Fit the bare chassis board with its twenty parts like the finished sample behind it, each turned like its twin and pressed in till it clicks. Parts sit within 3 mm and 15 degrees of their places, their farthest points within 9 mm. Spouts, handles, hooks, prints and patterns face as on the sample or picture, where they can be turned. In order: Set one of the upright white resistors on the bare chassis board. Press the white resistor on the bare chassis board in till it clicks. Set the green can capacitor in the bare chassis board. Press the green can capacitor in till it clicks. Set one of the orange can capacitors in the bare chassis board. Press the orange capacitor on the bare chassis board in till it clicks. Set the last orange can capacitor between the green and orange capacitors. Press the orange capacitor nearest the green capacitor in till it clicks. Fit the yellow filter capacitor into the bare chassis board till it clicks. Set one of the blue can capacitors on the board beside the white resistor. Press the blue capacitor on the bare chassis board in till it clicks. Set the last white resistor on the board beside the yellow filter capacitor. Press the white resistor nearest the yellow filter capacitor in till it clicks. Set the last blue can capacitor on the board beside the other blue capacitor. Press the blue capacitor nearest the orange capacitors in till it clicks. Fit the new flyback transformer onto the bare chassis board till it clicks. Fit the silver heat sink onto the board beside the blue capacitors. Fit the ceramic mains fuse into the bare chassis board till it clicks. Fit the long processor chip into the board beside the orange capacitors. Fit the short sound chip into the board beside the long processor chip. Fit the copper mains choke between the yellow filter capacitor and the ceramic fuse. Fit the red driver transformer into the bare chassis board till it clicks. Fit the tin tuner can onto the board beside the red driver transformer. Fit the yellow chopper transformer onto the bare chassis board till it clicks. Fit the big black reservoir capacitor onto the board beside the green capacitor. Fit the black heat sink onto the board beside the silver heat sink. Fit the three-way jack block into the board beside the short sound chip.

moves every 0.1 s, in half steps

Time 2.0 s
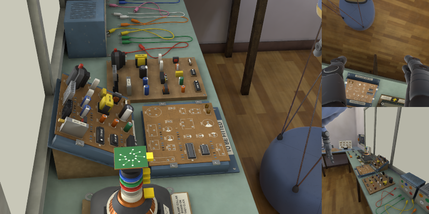C541 R619650467500600500532500405152t500408677i515590678m485590678e564532556

R502498500
B500502499
B501508495
B503517490
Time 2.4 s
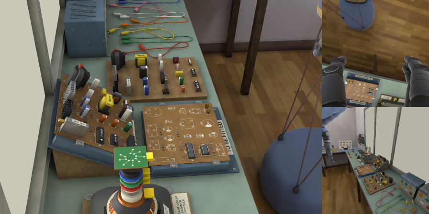C541 R618649466500600499531499405152t500408677i515590678m485590678e564532556

B505525486
B506533482
B507540477
B509546473
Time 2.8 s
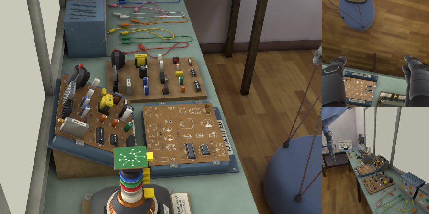C541 R614650455500600500525500403152t500408677i515590678m485590678e565532549

B510552470
B511557468
B512561465
B512564463
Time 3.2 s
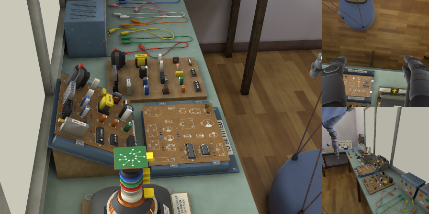C541 R604650438500600500515500401152t500408677i515590678m485590678e566532537

B513566462
B513568461
B513568461
B513567462
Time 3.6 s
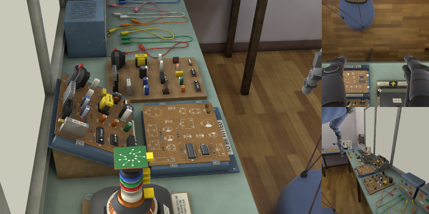C541 R592650420500600500503500400152t500408677i515590678m485590678e566532524

B513565463
B512561465
B511557467
B510553470
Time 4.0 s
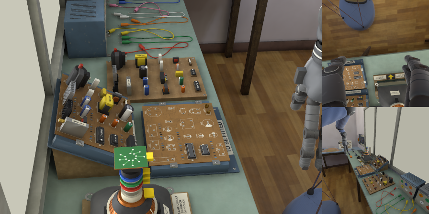C541 R579650406500600500492500400152t500408677i515590678m485590678e564532511

B509547474
B507540477
B506533481
B505526485
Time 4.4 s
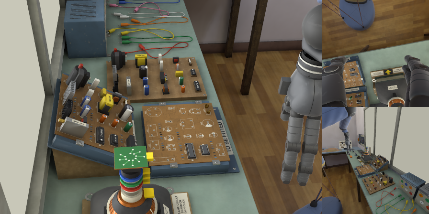C541 R570650397500600500486500401152t500408677i515590678m485590678e562532503

B503518490
B501509495
hold
hold
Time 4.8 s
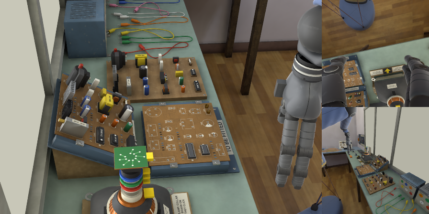C541 R568650395500600500484500401152t500408677i515590678m485590678e561532501

hold
hold
hold
R493500516t500508500i500492500m500492500
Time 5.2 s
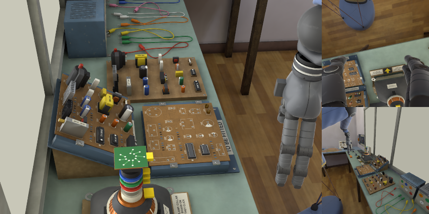C541 R568650396500600500484500401152t500409677i515590678m485590678e561532500

R482502539t500512500i500488500m500488500
R472504562t500511500i500489500m500489500
R462506578t500508499i500490499m500490499
R455508593t500506499i500491499m500491499e497504590
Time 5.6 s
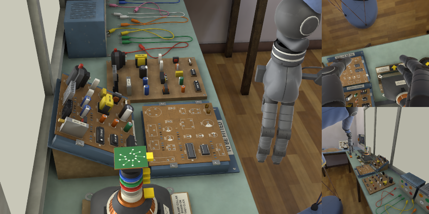C541 R560651411500600499484499401128t500423677i515574678m485574678e559533513

R452510601t500506500i500496500m500496500e502502596
R452510603t500499501i500498501m500498501e504506598
R450510603t500509502i500490501m500490501e508508596
R448510601t500503500i500498500m500498500e511508591
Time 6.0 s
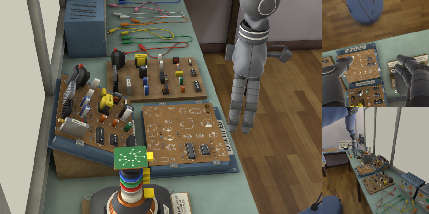C541 R548654434500600499484499401114t500429678i515566679m485566679e560534535

R448508601t500503500i500499500m500499500
R450508601t500498498i500504499m500504499
R450508601502498500500t500499499
R450510601e522508577
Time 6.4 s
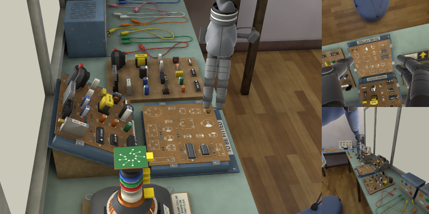C541 R536656458501600499485499401117t500429677i515569678m485569678e564537556

R450510601e524506573
R450508601e524510571
R450508601e526512569
R448510603e526514565
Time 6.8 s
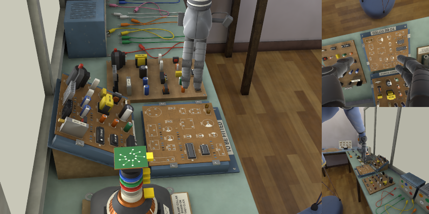C541 R524659481501600499485499401118t500429677i515569678m485569678e570538572

R448508601e526512561
R448508601e523514555
R450510601502500502500e523514549
R450510601e521514545
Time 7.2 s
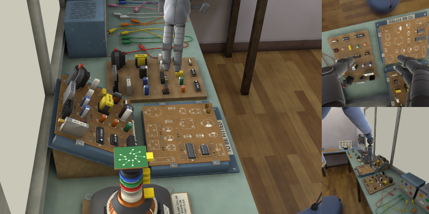C541 R512662504501600499486499401118t500429677i515569678m485569678e576541585

R450508601e518516541
R450508601e516516535
R450508599e514516529
R455506589e511514523
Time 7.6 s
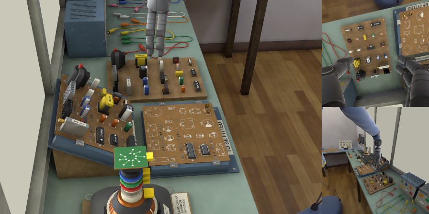C541 R501664527501600499485499401118t500429677i515569678m485569678e580544593

R462506576
R471502556
R482502539
R491500517
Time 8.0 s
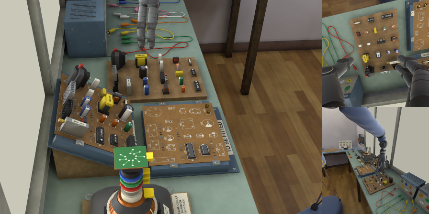C541 R495666539501600499485499401118t500429677i515569678m485569678e582546597

R498496502
hold
hold
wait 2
R502496496
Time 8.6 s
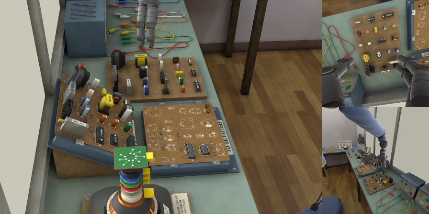C541 R495665539500600500485500401118t500429677i515569678m485569678e582546597

R502494494
hold
hold
hold
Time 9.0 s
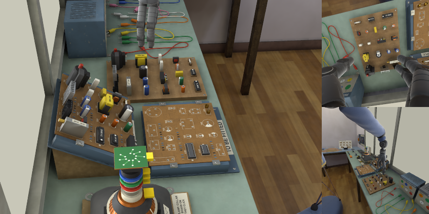C541 R495665538500600500485500401118t500429677i515569678m485569678e582546597

R514506505500494500500t500509500i500492500m500492500
R527516510500486500500t500514500i500488500m500488500
R535524516500464500500i500487500m500487500e515504521
R537530516500440500500i500488500m500488500e515498517
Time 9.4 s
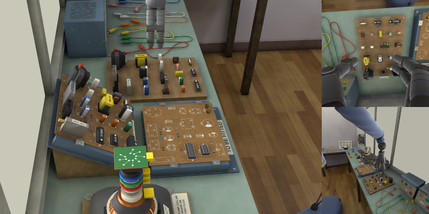C541 R500670542500600500506500400092t500442677i515557678m485557678e584546600

R529538510500428500500t500503500i500488500m500488500e507516518
R518546507500424500500t500504500i500488500m500488500e497542522
R510550503500424500500t500507500i500488500m500488500e491542515
R504550502500426500500t500509500i500488500m500488500e489546513
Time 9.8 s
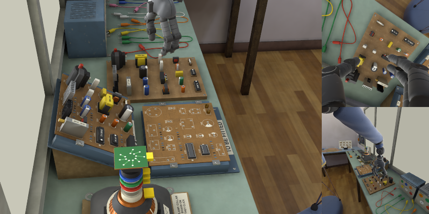C541 R503680543500600500560500420072t500447677i515542678m485542678e585551604

R504550498500426500500t500511500i500488500m500488500e486546509
R504550498500430500500t500512500i500488500m500488500e486534501
R502542498500452500500t500512500i500488500m500488500e488538505
R502534498500476502500t500512500i500488500m500488500e491552513
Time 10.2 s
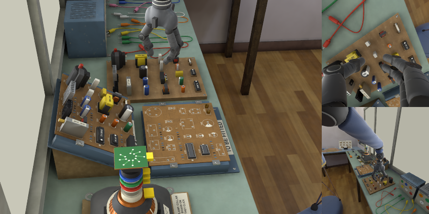C541 R504691543500600500588500453043t500462677i515528678m485528678e582559605

R502518498500492502500t500512500i500490500m500490500e497536512
Rt500512500i500495500m500495500
Rt500505500i500499500m500499500
Rt500507498i500493498m500493498
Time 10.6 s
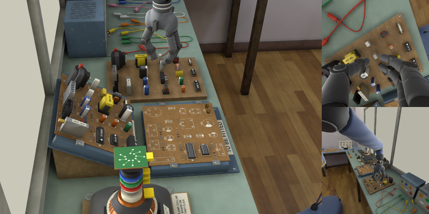C541 R504693543500600500589500454024t500474677i515521678m485521678e582563606

R502498498t500504500i500499500m500499500
Rt500508497i500495498m500495498
Rt500500501i500502501m500502501
R500504500500502500500t500504499i500497499m500497499
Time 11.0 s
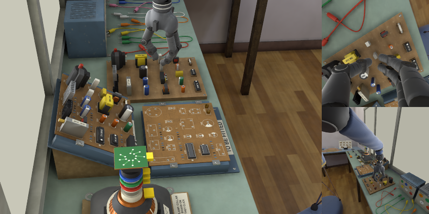C541 R504693543500600500589500454015t500480675i515517677m485517677e582563606

R500514500500504500500t500511496i500491497m500491497
R500520500t500501500i500500501m500500501
R502522498t500496502i500505502m500505502
R502518498
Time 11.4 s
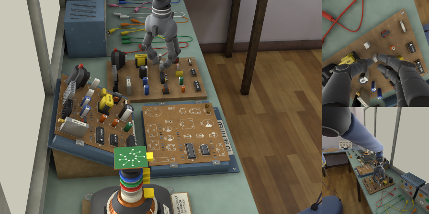C541 R504698544500600500588500453013t500481676i515517678m485517678e581566606

R502510498
R500504498
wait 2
R502496498
Rt500502500i500497500m500497500
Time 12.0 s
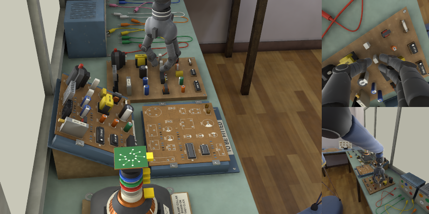C541 R503700544500600500588500453017t500480676i515519678m485519678e580568606

Rt500504500i500495500m500495500
hold
Rt500504500i500495500m500495500
Rt500504500i500495500m500495500
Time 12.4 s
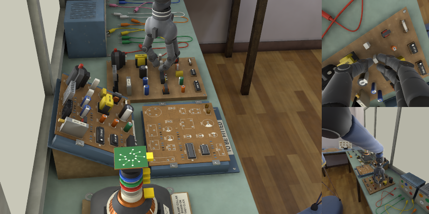C541 R503700544500600500588500453006t500484676i515513678m485513678e581568606

Rt500504500i500495500m500495500
Rt500504500i500498500m500495500
Rt500501500m500499500
Rt500501499i500497498m500499499
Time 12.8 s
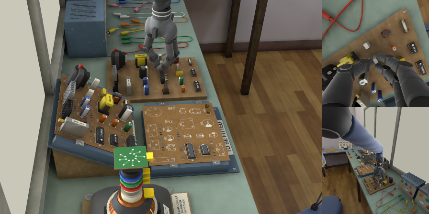C541 R503700544500600500588500453001t500486677i515512679m485509678e581567606

Rm500500499
Rt500503499i500495499m500498500
Ri500496499m500499500
hold
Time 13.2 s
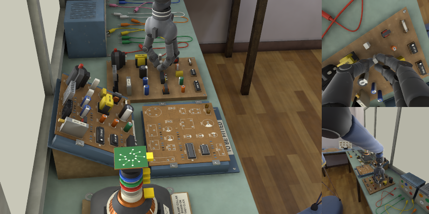C541 R503700544500600500588500453001t500487676i515512678m485508678e581567606

Rt500503499
hold
hold
R502478498
R504458492500498500500
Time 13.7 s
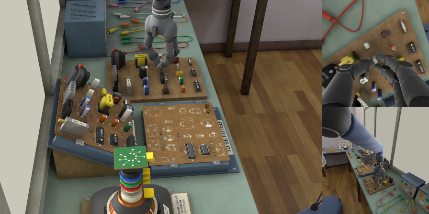C541 R503698544500600500588500453000t500487676i515512678m485508677e581567606

R506448466500480500500
R508450437502460500500e482462463
R511468407502442500500e467464444
R514486389500428500500e458474434
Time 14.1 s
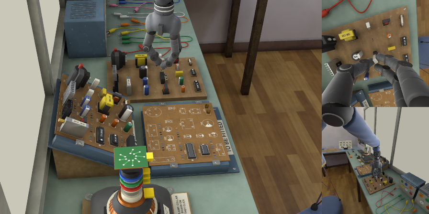C541 R505689528500600500599500486000t500487676i515512678m485508677e578559599

R515494383500422498500e456480428
R515494383500422500500e458482426
R515494381498424500500e457484420
R515492381498424500500e459482416
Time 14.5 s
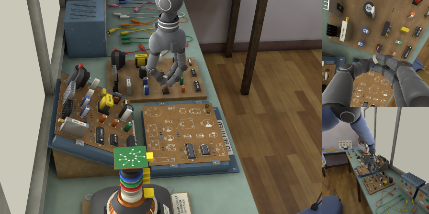C541 R508688502500600500590500545000t500487676i515512678m485508677e568553582

R515494381498424500500e461486414
R515496383498424500500e465486412
R514498395500432500500
R513502409500444500500
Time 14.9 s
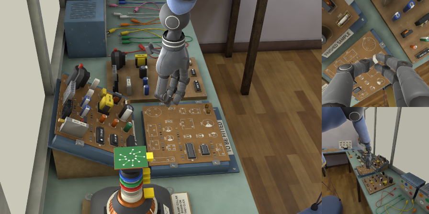C541 R512688478500600501553499585000t500487676i515512678m485508677e561548562

R508510435498466500500
R506518464498486500500
R503514486
hold
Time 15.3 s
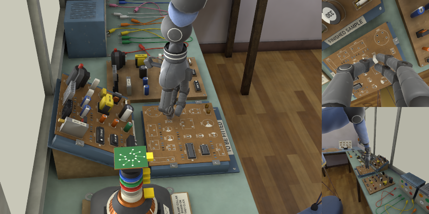C541 R512691471500600500543500590000t500487676i515512678m485508677e558550554

R502496498
hold
hold
R502502498500502500500
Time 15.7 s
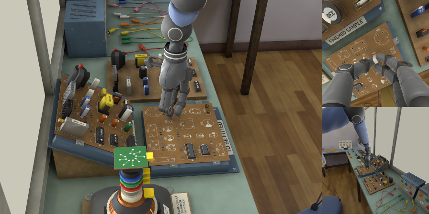C541 R512691470500600500544500590000t500487676i515512678m485508677e558550554

R502504496500504500500
R502506496500504500500
R502506496
R502506498
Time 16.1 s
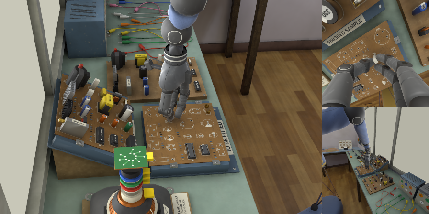C541 R513693470500600500546500589000t500487676i515512678m485508677e557552554

R502504498
hold
hold
hold
Rt500501500i500498500
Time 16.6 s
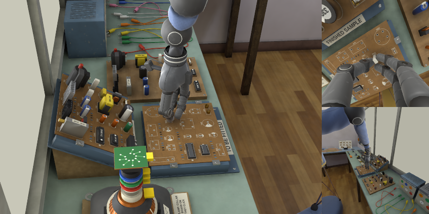C541 R513694470500600500546500589000t500487676i515512678m485508677e557552554

Rt500501500i500499500
R502500498t500498500i500501500m500502500
Rt500497500i500503500m500503500
Rt500496499i500504499m500505500
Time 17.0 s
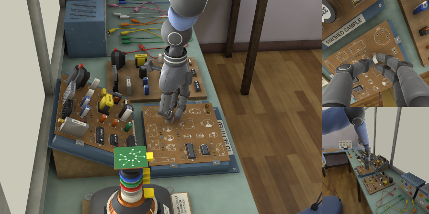C541 R513694470500600500546500589005t500484677i515514679m485510677e557552554

Rt500495500i500506500m500508501
Rm500508500
Rm500505500
Ri500501499m500503500
